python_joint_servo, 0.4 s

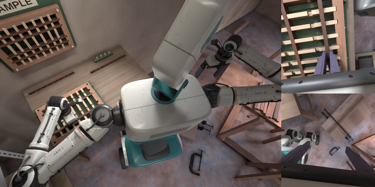R joints 46 117 -22 138 -58 93 -146, 225 -370 1039, 0 0 -100, 0 -100 0, 128. L joints 99 124 -112 140 76 -85 -48, 186 438 840, 0 0 -100, -91 -42 0, 11. Torso joints 338. Base. Camera -162 194 1729, 45 -19 -87, -24 -97 9
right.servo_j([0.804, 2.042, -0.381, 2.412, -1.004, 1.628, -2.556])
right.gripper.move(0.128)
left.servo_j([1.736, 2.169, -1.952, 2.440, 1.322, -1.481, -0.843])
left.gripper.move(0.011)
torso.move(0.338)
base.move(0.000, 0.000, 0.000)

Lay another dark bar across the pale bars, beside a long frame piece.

right.servo_j([0.801, 2.040, -0.376, 2.411, -1.003, 1.629, -2.553])
left.servo_j([1.722, 2.160, -1.989, 2.428, 1.292, -1.440, -0.838])
left.gripper.move(0.021)
